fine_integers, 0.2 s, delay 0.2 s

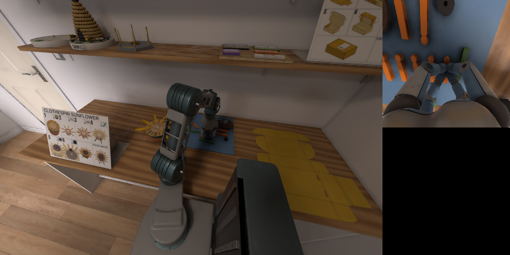R -30 -515 39, 0 0 -100, 68 74 0, 4, tips 0 -10 158, 12 0 158, 0 13 159, -14 0 158. Base. Head -78 44. Camera -43 83 675, 15 -70 -69, -98 -21 0
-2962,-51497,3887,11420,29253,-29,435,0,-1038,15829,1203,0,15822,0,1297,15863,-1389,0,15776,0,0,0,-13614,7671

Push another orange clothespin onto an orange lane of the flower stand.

-1177,-50585,7663,12180,28940,-5,0,0,68,15226,-198,0,15021,0,-402,14978,18,0,14978,-5,-2,0,-13602,7672
